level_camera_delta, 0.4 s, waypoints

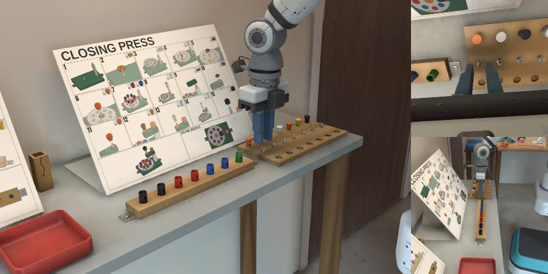R 115 382 928, -1 100 0, 76 0 64, 19. Camera 424, -1 38 93, 100 3 0

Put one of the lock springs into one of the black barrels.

R501518501500500500500
